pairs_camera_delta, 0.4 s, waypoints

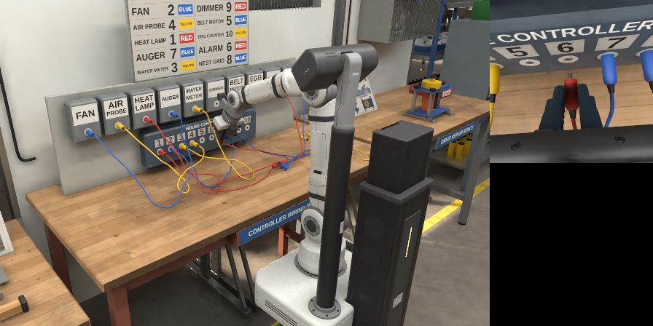R -98 -91 1629, -37 59 72, 76 -26 60, 15. Base. Camera 661, 1 -92 -40

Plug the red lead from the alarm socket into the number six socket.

position x=-7 y=-6 z=+5 grip=-15 | base forward=+0 left=+0 turn_left=+0.0
